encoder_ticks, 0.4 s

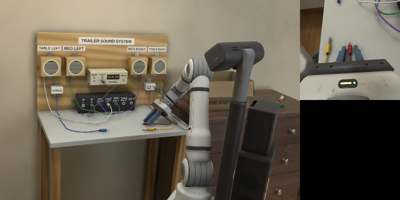R joints 58 17 108 44 76 -127, 415 -291 17, 47 53 -71, 76 -66 1, 26. Torso joints 255. Base. Camera -257 1293 686, 37 -88 -31, -91 -41 9
2713,2243,3273,2547,2916,605,26,255,0,0,2048

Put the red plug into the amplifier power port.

2713,2244,3273,2547,2916,605,0,255,0,0,2048
